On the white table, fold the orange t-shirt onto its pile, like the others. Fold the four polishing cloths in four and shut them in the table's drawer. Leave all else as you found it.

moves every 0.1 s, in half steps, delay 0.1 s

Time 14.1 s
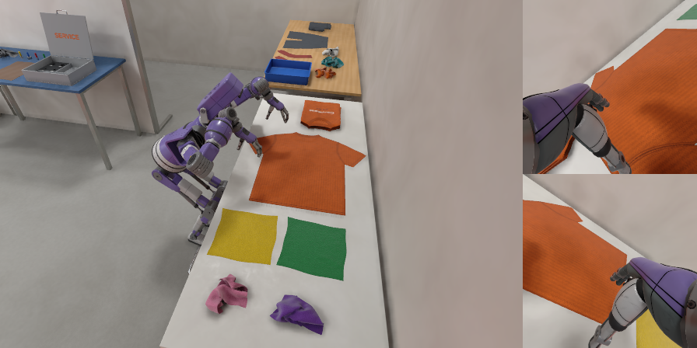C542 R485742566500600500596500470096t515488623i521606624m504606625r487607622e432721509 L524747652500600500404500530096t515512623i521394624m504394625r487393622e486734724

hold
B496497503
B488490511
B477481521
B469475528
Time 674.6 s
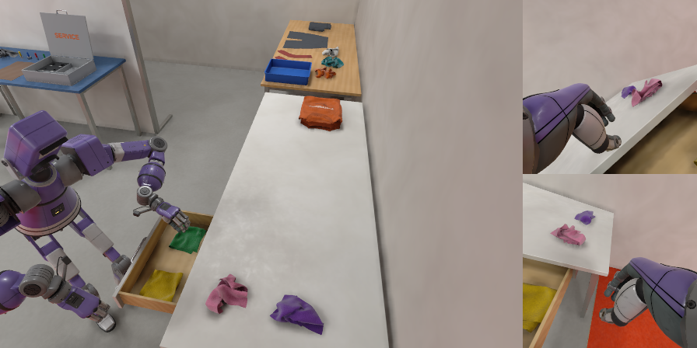C542 R368755365505597525590506457022t515528624i521565625m504566625r488566622e270720348 L413772459551581472429558539026t515474625i521432625m504432626r488433622e368735557

L500500500
hold
hold
B506503505
B516509514
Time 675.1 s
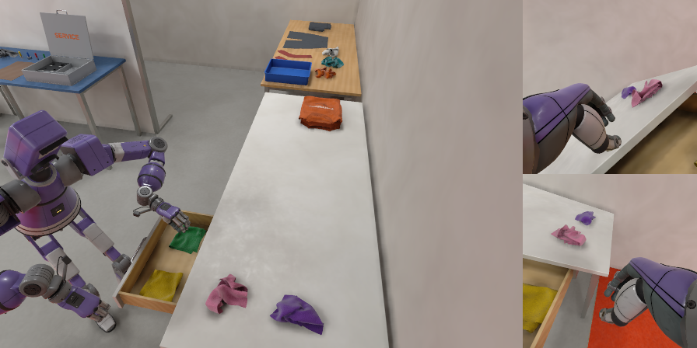C542 R369755366505597525590506457022t515528624i521565625m504566625r488566622e271720348 L414771459552581472429559538026t515474625i521432625m504432626r488433622e369735557

B528515523
B538521531
B547526539
B552530544
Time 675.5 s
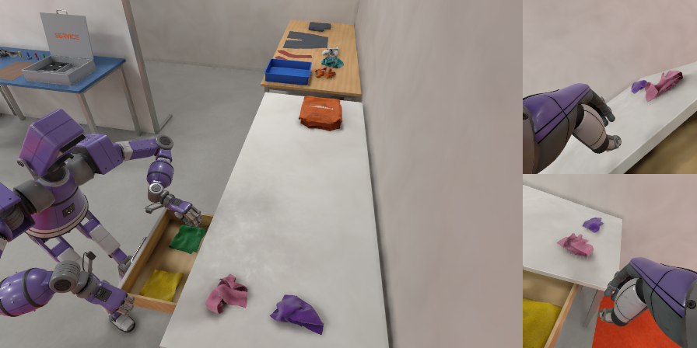C542 R395755373503597525594506465022t515528624i521565625m504566625r488566622e299720347 L432772470554581477425558532026t515474625i521432625m504432626r488433622e378735564

B556532547
B555532547
B554532546
B550529543
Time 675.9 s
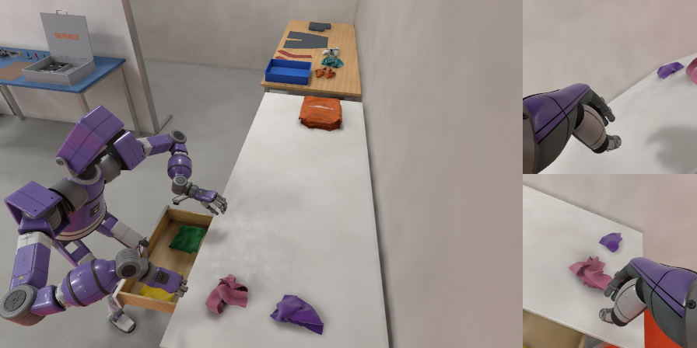C542 R436755390499597526598506479022t515528624i521565625m504566625r488566622e345720351 L459772491556581484422558521026t515474625i521432625m504432626r488433622e392735577

B542524536
B533518528
B524513520
B513507511
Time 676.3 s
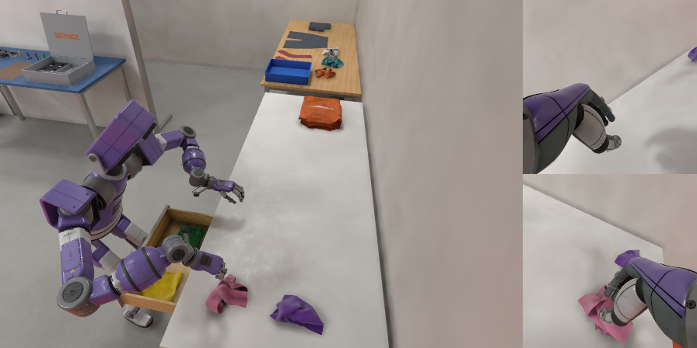C542 R461756404497597525599507488022t515528624i521565625m504566625r488566622e373720356 L474772507557581489420558514026t515474625i521432625m504432626r488433622e400735586

hold
hold
hold
hold
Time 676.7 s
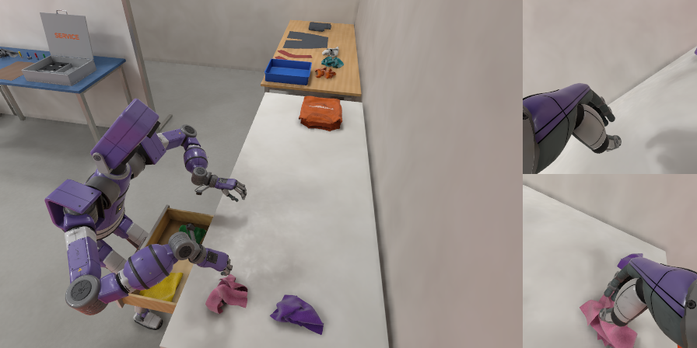C542 R461755404497597525599506488022t515528624i521565625m504566625r488566622e374720357 L474772507558581490420559514026t515474625i521432625m504432626r488433622e401735586

hold
hold
hold
R497498492502500499500t500496500i500504500m500503500r500504500 L496500489500502500500t500503500i500497500m500498500r500497500
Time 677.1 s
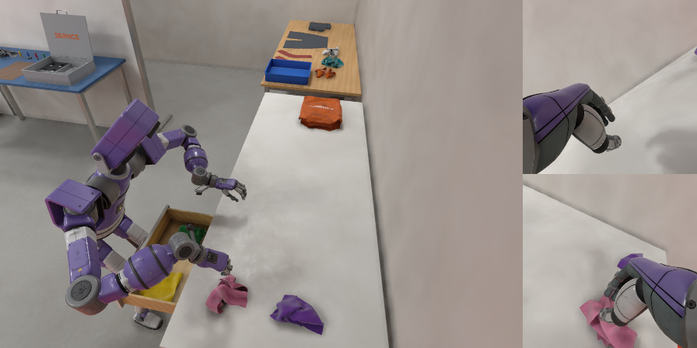C542 R461755405497597525599506488022t515528624i521565625m504566625r488566622e374720357 L475772508558581490420558514026t515474625i521432625m504432626r488433622e401735586

R494496485502502499500t500491500i500509500m500509500r500509500 L494500477500506500500
R491494476504504499500t500489500i500511500m500511500r500511500 L487500460499508498500m500498500r500497500
R486494469506504498500 L483500449499512498500
R484492463508504497500 L479502437499514498500
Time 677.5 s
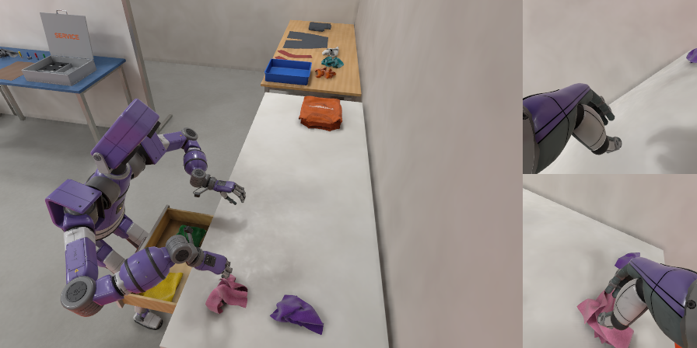C542 R460754400498596528599506486042t515519624i521575625m504576625r488576622e370719355 L472772500557581486421559518032t515476625i521429625m504430626r488429622e402740583

R483490459509504497500 L478502429499516498500
R483492459509504497500 L477504425499516498500
R485492461509506495500 L479504425499518498500e520538461
R485492461509506495500 L479504425499518498500e523534459
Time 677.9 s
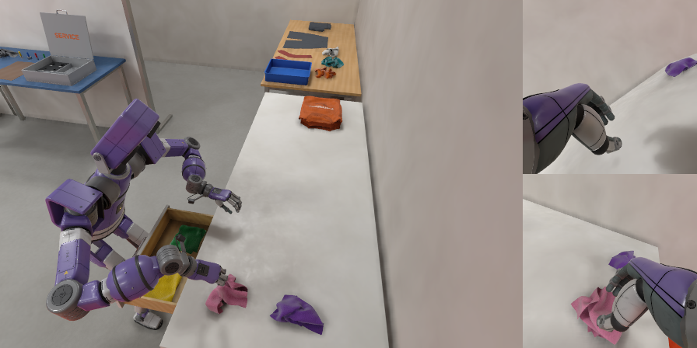C542 R456752392503594534599503483045t515517624i521577625m504577625r488577622e362719352 L468773484556580479425560527032t515477625i521429625m504430626r488429622e405750575

R485492465509504497500 L482504428499516498500
R486494467509504497500 L481506426499516498500
R486494469509506497500 L483506425499518498500
R488496473509506497500 L483506425499518498500
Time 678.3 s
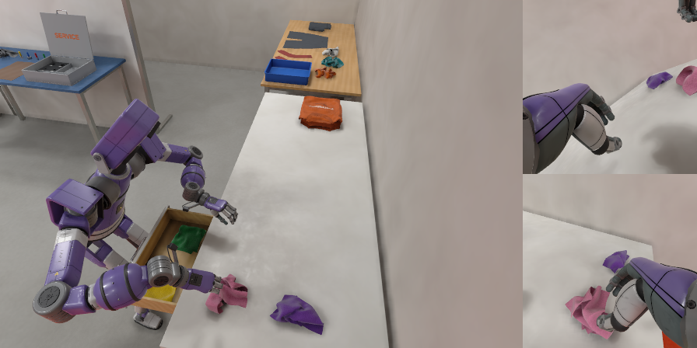C542 R454751385507591541598502480045t515517624i521577625m504577625r488577622e354718350 L464774468555579472430561536032t515477625i521429625m504430626r488429622e409758565

R488496474508504499500 L484506427499516498500e520524450
R489498476508506499500 L486508426499514498500
R491498476509506501500 L487510424498514501500
R492498477510506503500 L487512424498514501500
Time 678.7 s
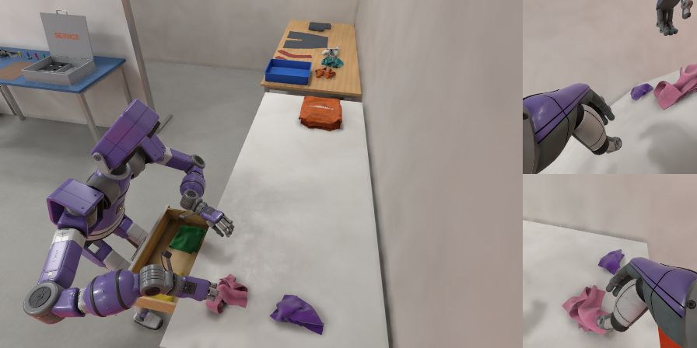C542 R451750380509588546597503476045t515517624i521577625m504577625r488577622e350717349 L460775451552578466435562543032t515477625i521429625m504430626r488429622e413764554

R491498480510506503500 L488512426499514498500e514518446
R491498482509506501500 L488514426499514498500e514516446
R493498481509506501500 L488514426497514499500e512514445
R494498483510506503500 L488518428497512499500e508514446
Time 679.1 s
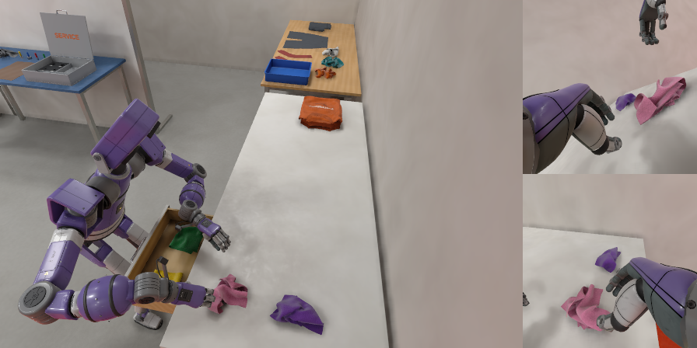C542 R450750376510585552596506472045t515517624i521577625m504577625r488577622e347717349 L457778435549578460440563549032t515477625i521429625m504430626r488429622e416768542

R493498486510506503500 L490518427497512499500
R493500488509506501500 L490518433499512498500
R494500489507504502500 L491516441499512498500
R498500494505502502500 L495512457500508500500
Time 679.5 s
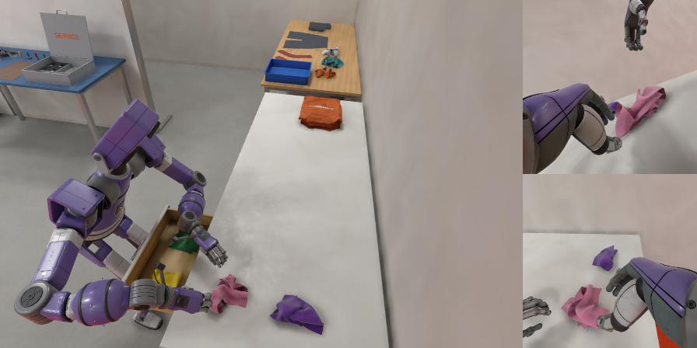C542 R448749373511582557595509469045t515517624i521577625m504577625r488577622e345716349 L455782420546577455445564554032t515477625i521429625m504430626r488429622e416770531

R499502496503502501500 L498508471498506501500
R499502498502502499500 L498504484
hold
hold
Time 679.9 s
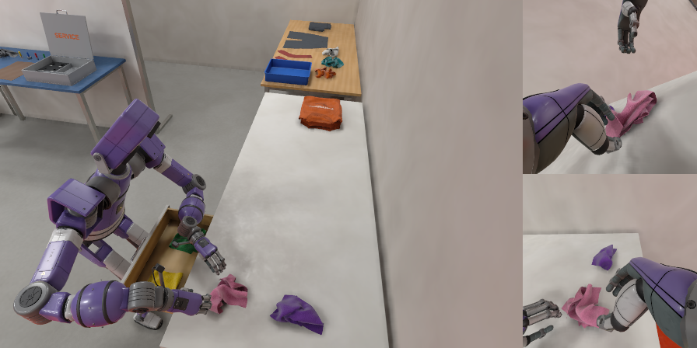C542 R448749373511581558594510468045t515517624i521577625m504577625r488577622e345716349 L455783416545577454447564555032t515477625i521429625m504430626r488429622e416770527

hold
hold
hold
L501498502
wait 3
L500498500504502499500t500497500i500501500m500501500r500502500
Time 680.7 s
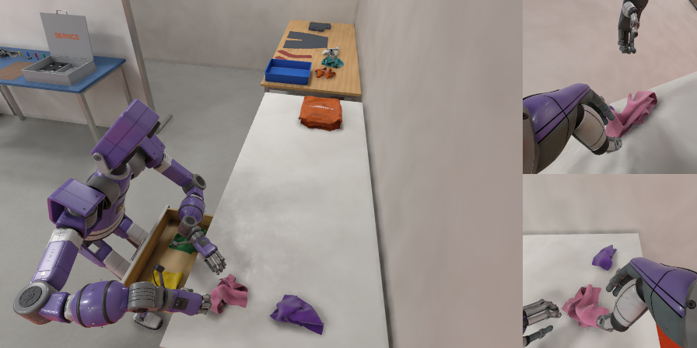C542 R448749373511581558594510468045t515517624i521577625m504577625r488577622e345716349 L455783416545577454446564555032t515477625i521429625m504430626r488429622e417770528

L500496500506504498500t500493498i500503499m500502499
L500492500507504495500t500498500i500501500m500501500
L500490500511506494500i500501500m500501500e523478500
L499488498515508494500
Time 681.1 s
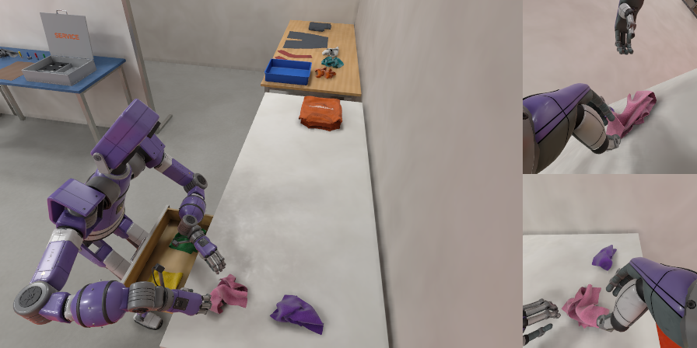C542 R448749373511581558594510468045t515517624i521577625m504577625r488577622e345716349 L455781417546578457450563560027t515473624i521431625m504431625r488431622e420767528

R500500500 L501488497515510494500
L499488498515512494500t500501500
L499488498514510493500
L499490496516510492500
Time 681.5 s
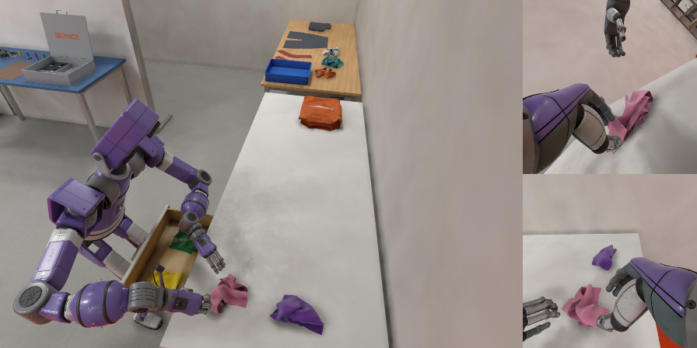C542 R448749373511581558594510468045t515517624i521577625m504577625r488577622e345716349 L455779416546580462458558570028t515475624i521431625m504432625r488431622e425762528

L499490496517510494500
L501490497515510494500
L501492497514510493500
L499492498516512492500
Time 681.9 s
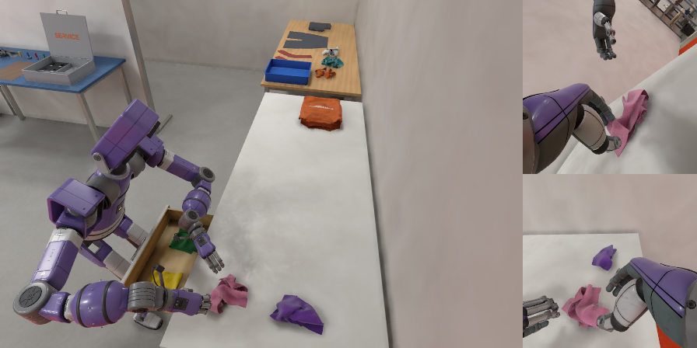C542 R448749373511581558594510468045t515517624i521577625m504577625r488577622e345716349 L455777416548581468467551579028t515475624i521431625m504432625r488431622e430756526

L497494497517512494500
L499494496515510494500
L499498496515510494500
L500498496517508494500e520468486
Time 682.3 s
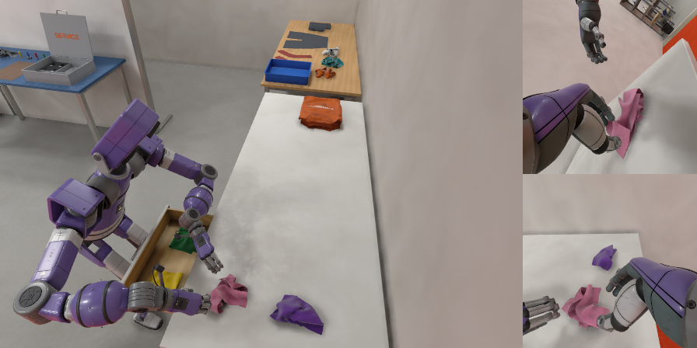C542 R448749373511581558594510468045t515517624i521577625m504577625r488577622e345716349 L455776416550583473476543587028t515475624i521431625m504432625r488431622e434751525

L500498494518506496500
L499500492518504498500
L500500489521502499500
L501500485521502499500
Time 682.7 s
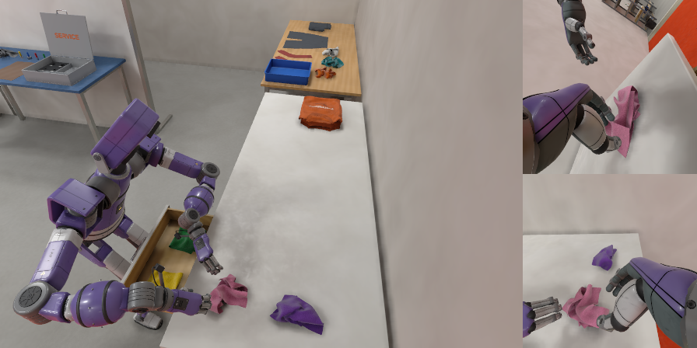C542 R448749373511581558594510468045t515517624i521577625m504577625r488577622e345716349 L455776414551584484480530593028t515475624i521431625m504432625r488431622e438745519

L500500483519502499500
L502502482519500499500
L502502482520500497500
L504502482520502497500
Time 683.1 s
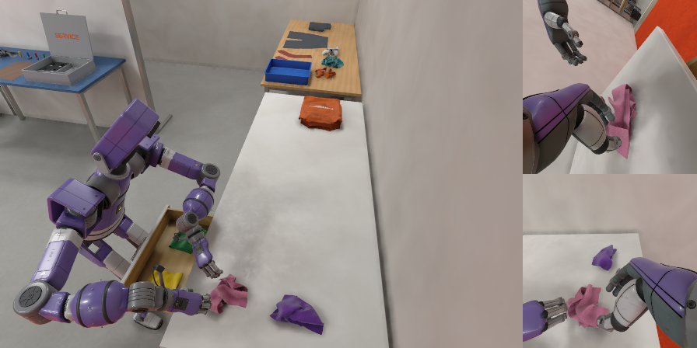C542 R448749373511581558594510468045t515517624i521577625m504577625r488577622e345716349 L455777411552585496481517597028t515475624i521431625m504432625r488431622e439740511

L506504481521502499500
L507504485519502499500
L508504486519502499500
L509508490518500498500
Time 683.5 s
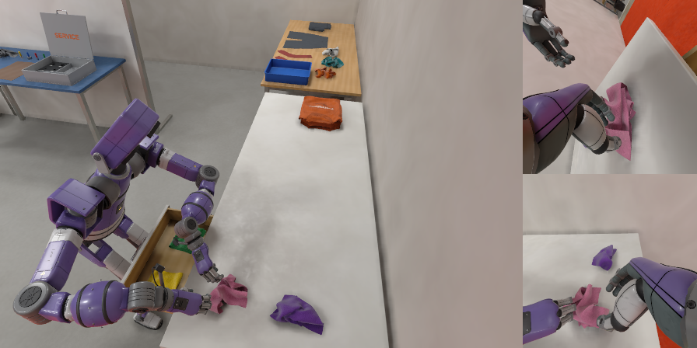C542 R448749373511581558594510468045t515517624i521577625m504577625r488577622e345716349 L457778408553584508482502598028t515475624i521431625m504432625r488431622e439736502

L510510492515500499500
L516520498508500499500e500494489
L520530503
L520532508
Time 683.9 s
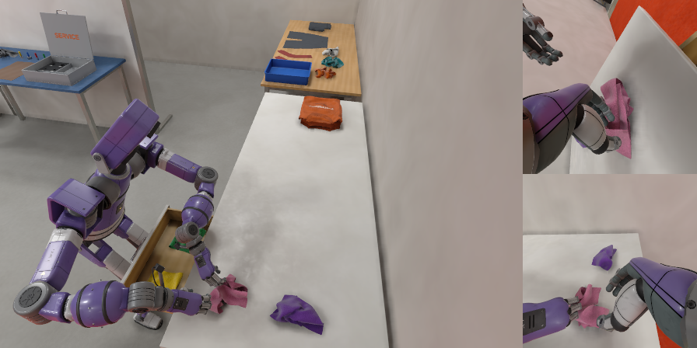C542 R448749373511581558594510468045t515517624i521577625m504577625r488577622e345717349 L460782408554583514482495598028t515475624i521431625m504432625r488431622e439735499

L515524505
L508512504
L503504501
hold
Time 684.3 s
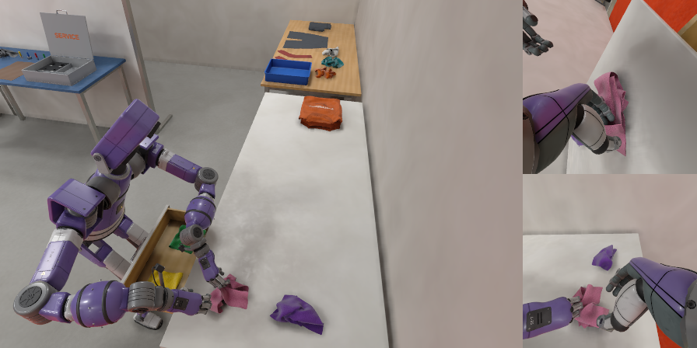C542 R448749373511581558594510468045t515517624i521577625m504577625r488577622e345716349 L462785408554583513482496598028t515475624i521431625m504432625r488431622e439736500

hold
hold
hold
L499500498
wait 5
Lt500495500i500504500m500505500r500505500
hold
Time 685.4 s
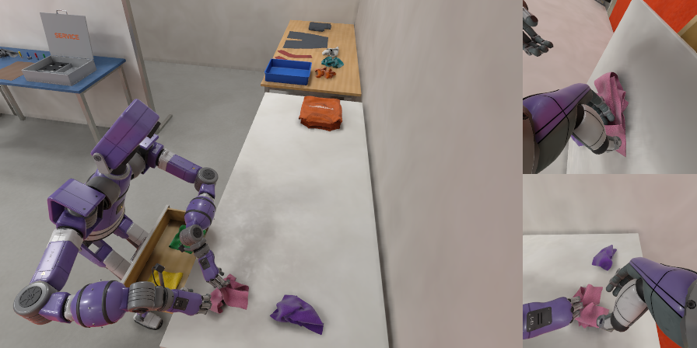C542 R448749373511581558594510468045t515517624i521577625m504577625r488577622e345716349 L462785408554583513482496598027t515474624i521432625m504432625r488432622e439736500

L501500502t500495500i500504500m500505500r500505500
L501502504t500495500i500504500m500505500r500505500
L501502502501502502500t500496500i500504500m500505500r500505500
L501502502t500496500i500504500m500505500r500505500
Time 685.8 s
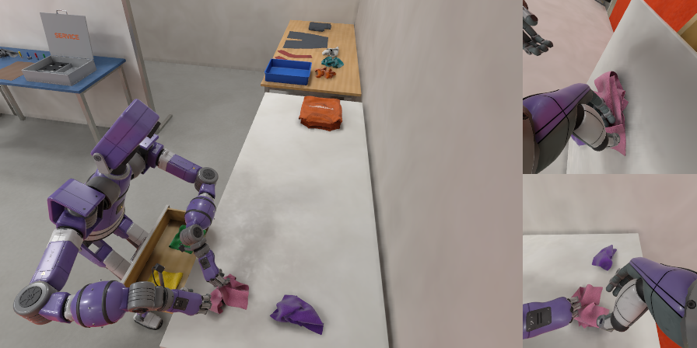C542 R448749373511581558594510468045t515517624i521577625m504577625r488577622e345716349 L462785409554583513483495598014t515468625i521437625m504439626r488439622e439736500

L501500502500500500500t500495500i500504500m500505500r500505500
Lt500495500i500504500m500505500r500505500
Lt500495500i500505500m500505500r500505500
Lt500495500i500505500m500506500r500505500
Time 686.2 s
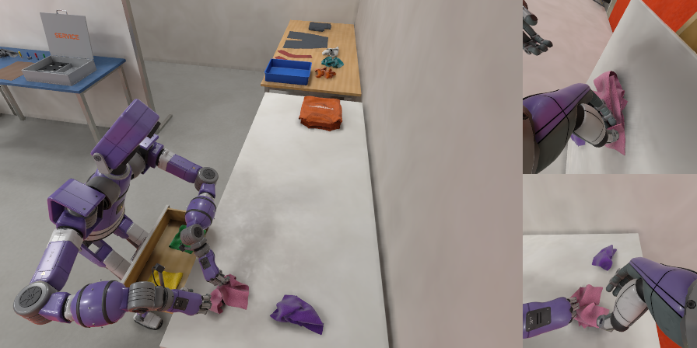C542 R448749373511581558594510468045t515517624i521577625m504577625r488577622e345716349 L462785409554583513483495598004t515462625i521442625m504445626r488445622e439736501

Lt500495500i500505500m500506500r500505500
Lt500495500i500505500m500506500r500505500
Lt500493500i500506500m500505500r500505500
Li500507499m500505499r500504500
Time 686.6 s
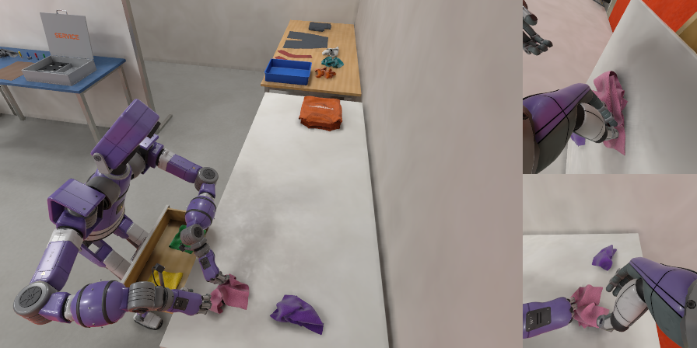C542 R448749373511581558594510468045t515517624i521577625m504577625r488577622e345716349 L462785409554583513483495598000t515461626i521446626m504450627r488451622e439736501

Lt500497498i500507498
Lt501480493i499512496m501508496
Lt503466486i498519492m501511494
Lt504455478i497524488m502513492
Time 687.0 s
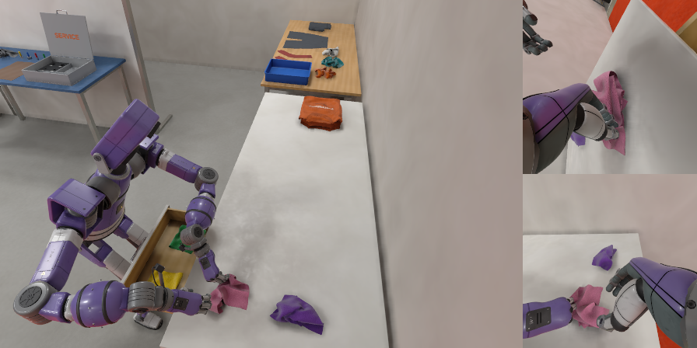C542 R448749373511581558594510468045t515517624i521577625m504577625r488577622e345716349 L462785409554583513483495598000t516460626i521449626m504451627r488453622e439736501

hold
hold
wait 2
L502494499
R499500498503500501500 L503486503498500501500
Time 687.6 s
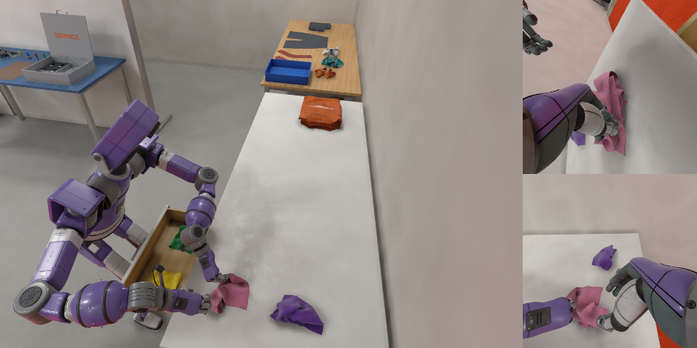C542 R448749373511581558594510468045t515517624i521577625m504577625r488577622e345716349 L462785409554583513483495598000t516457626i522447626m503455625r488453622e439736501

R498498494504500500500 L504472505496498501500
R499498492506500498500 L507462508497498503500
R499498492506500498500 L508456510497498503500
R499498492506500500500 L508456510495498504500
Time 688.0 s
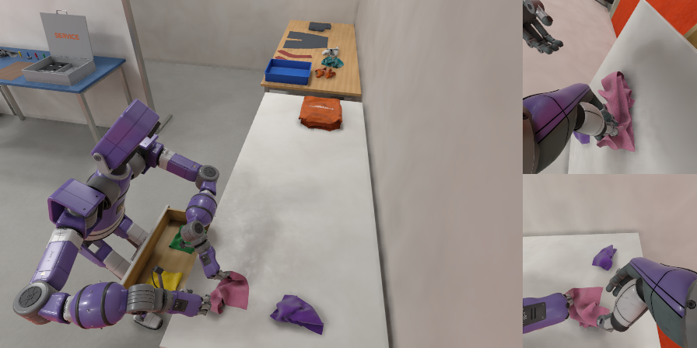C542 R448749372512579560594510468045t515517624i521577625m504577625r488577622e344717349 L463779410552584512482497598000t516457626i522447626m503455625r488453622e441733503

R497498492506500500500 L507456508494498502500e510476516
R497498492506500498500 L507456508494498502500
R499498492506500498500 L507456508494500502500
R500500494504500500500 L507460508497500503500
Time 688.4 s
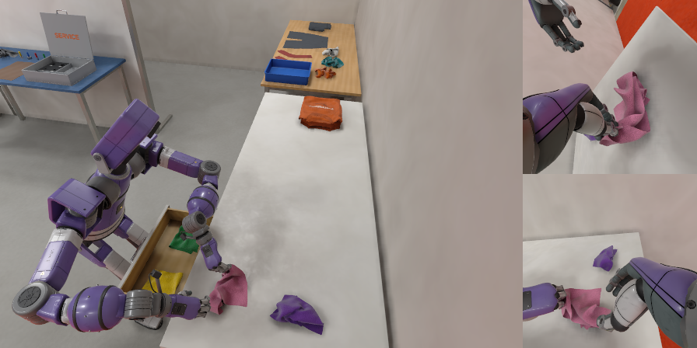C542 R447748370512576564594511469045t515517624i521577625m504577625r488577622e344717349 L464769412551586509481501598000t516457626i522447626m503455625r488453622e443729506

R500500496504500500500 L508466505497498503500
R499500496 L503478503
L501490502
hold
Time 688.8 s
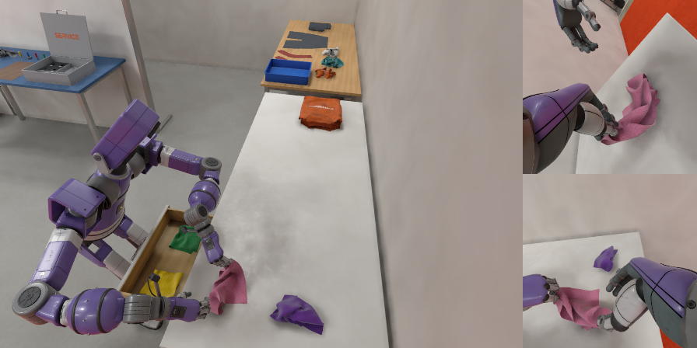C542 R447748369512574566594512469045t515517624i521577625m504577625r488577622e344717349 L466763413549587508480503598000t516457626i522447626m503455625r488453622e443727507

hold
hold
hold
R500500500502500499500 L503490503498500501500
R500500500504500499500 L505476507
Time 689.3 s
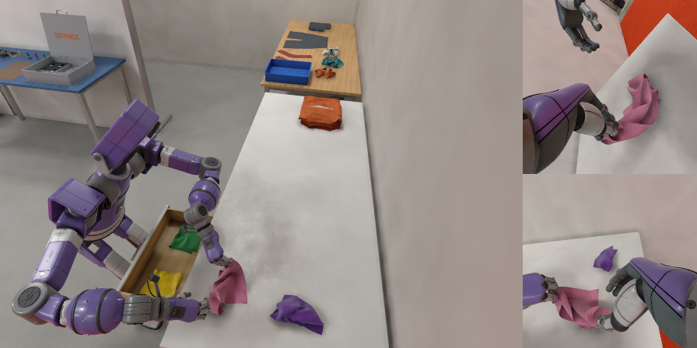C542 R447748369512574566594512469045t515517624i521577625m504577625r488577622e344717349 L466762413549587507480503598000t516457626i522447626m503455625r488453622e443726508

R500500500506500498500 L508460510496498501500
R501500502508500499500 L509450514494496502500
R501500502510500498500 L513438519492494503500e508468521
R501500504512500498500 L513432525492494503500
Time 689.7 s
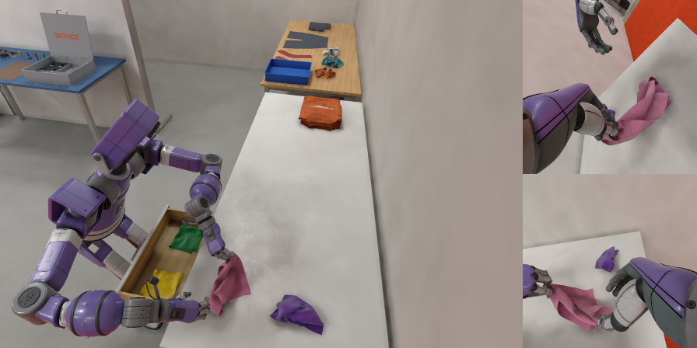C542 R447748370513570570594513470045t515517624i521577625m504577625r488577622e343717349 L468752416548588505478507597000t516457625i522447626m503455625r488453622e445722511

R500500506512500498500 L517428528492494503500
R501502508512500498500 L515430529492494503500
R503502508512500498500 L513434529494494502500
R503502508512500498500 L514434531494494502500
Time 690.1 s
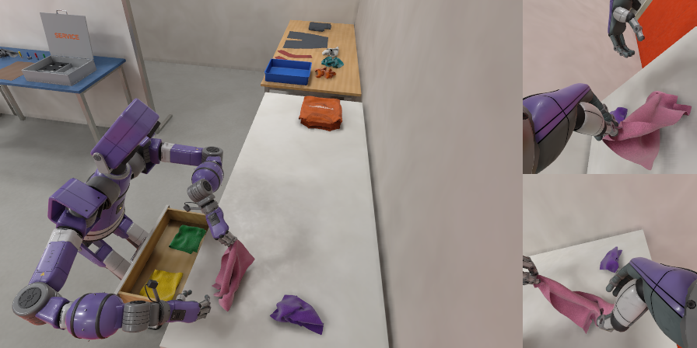C542 R448748371514563576595514471045t515517624i521577625m504577625r488577622e343718349 L471737422546589502473511596000t516457625i522447626m503455625r488453622e446715516

R502502510512500498500 L514434533492494503500
R502500512512500498500 L515438535492496503500
R503502514512500498500 L513440536492496503500e500470530
R504504516512500498500 L514440538492494503500
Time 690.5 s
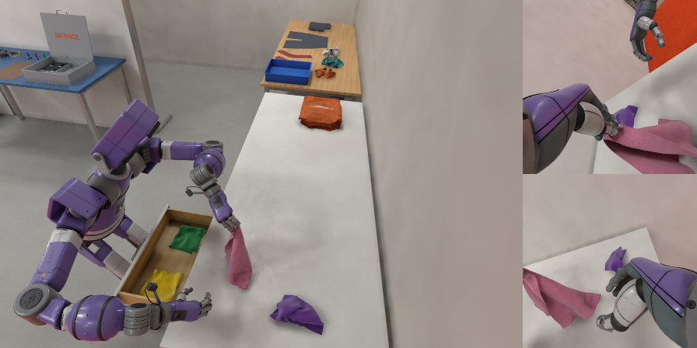C542 R448748374515556581595515472045t515517624i521577625m504577625r488577622e343719349 L474723429544590499470516594000t516457625i522447626m503455625r488453622e446710523

R503502520510500498500 L513442540494494502500
R505502526510500498500 L514442544494494502500t504460479
R507504531512500498500 L515444546494494502500
R511506536512500498500e509504501 L515444548494494502500
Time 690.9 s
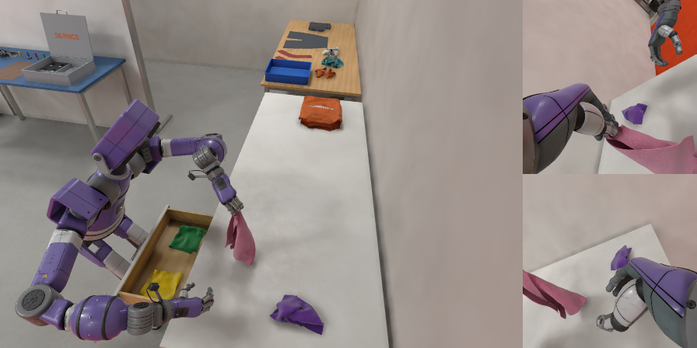C542 R450748379516549586595515473045t515517624i521577625m504577625r488577622e344721350 L477711438543590497465520592000t516457625i522447626m503455625r488453622e445705529

R513506540512500498500 L514448550494494500500
R514506544511500496500 L516446554494492500500
R514508548512500498500 L514450557494494502500
R514506550510500498500 L514450557494494502500
